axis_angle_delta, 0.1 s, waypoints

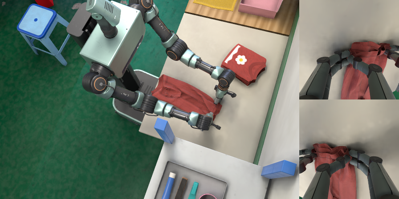R 601 -74 16, 1 31 -95, -3 -95 -31, 0, tips 0 -5 142, 12 8 144, -12 8 144. L 599 52 15, -3 -31 -95, -4 -95 31, 0, tips 0 4 142, 12 -6 144, -12 -6 144. Base. Camera 709 -450 1695, -27 19 -94, 88 46 -16

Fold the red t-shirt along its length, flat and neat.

right position: -0.1 -0.2 0.8; rotation: 0.74 -0.67 0.08 0.4; thumb: 0.0 1.7 -0.9; index: 0.0 -1.3 -0.6; middle: 0.0 -1.5 -0.7
left position: -0.1 0.1 0.8; rotation: -0.77 -0.55 0.32 3.1; thumb: 0.0 -1.5 -0.9; index: 0.0 1.2 -0.5; middle: 0.0 1.4 -0.7
base: 0.0 -0.1 0.0
